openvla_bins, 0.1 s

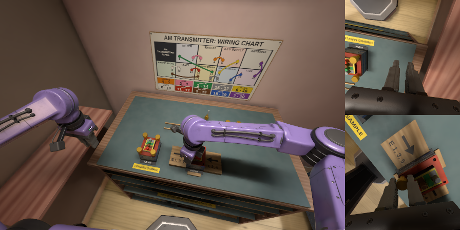R 72 183 579, 0 67 74, 53 -63 57, 23. L -310 108 522, 0 67 74, -98 -14 13, 17. Base. Head 5 48. Camera 662, 0 -67 -74

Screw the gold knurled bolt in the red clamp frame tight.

128 128 128 128 158 161 1 128 128 128 128 128 128 45 128 128 128 128 128
